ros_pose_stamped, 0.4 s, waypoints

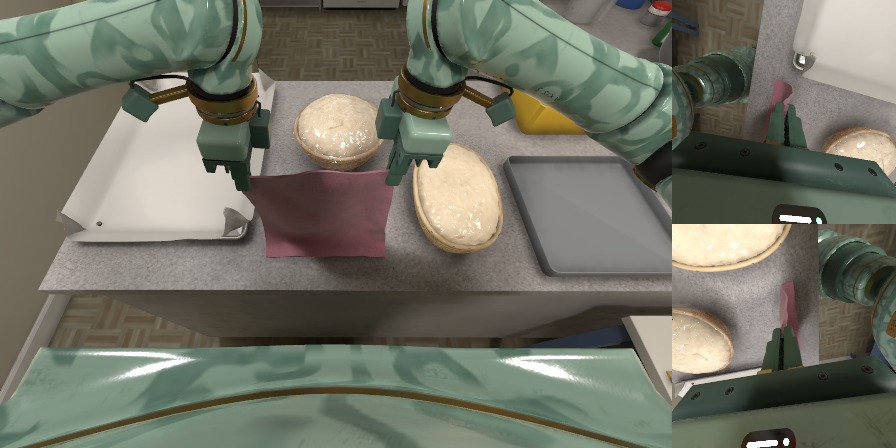R 380 -85 216, -5 11 -99, -100 -4 4, 3. L 370 137 215, -5 12 -99, 100 4 -5, 3. Base. Head 0 60. Camera 106 0 547, 50 0 -87, 0 -100 0
right_pose: {position: {x: 0.3804, y: -0.0850, z: 0.2159}, orientation: {x: -0.720, y: 0.691, z: 0.055, w: 0.023}}
right_gripper: {position: 0.0028}
left_pose: {position: {x: 0.3704, y: 0.1367, z: 0.2154}, orientation: {x: -0.692, y: -0.718, z: -0.025, w: 0.062}}
left_gripper: {position: 0.0028}
base: {forward: 0.0000, left: 0.0000, turn_left: 0.000}
head: {pan: 0.002, tilt: 1.049}

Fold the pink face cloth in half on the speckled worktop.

right_pose: {position: {x: 0.4101, y: -0.0837, z: 0.1910}, orientation: {x: -0.720, y: 0.691, z: 0.060, w: 0.019}}
right_gripper: {position: 0.0015}
left_pose: {position: {x: 0.3992, y: 0.1379, z: 0.1904}, orientation: {x: -0.693, y: -0.718, z: -0.021, w: 0.061}}
left_gripper: {position: 0.0013}
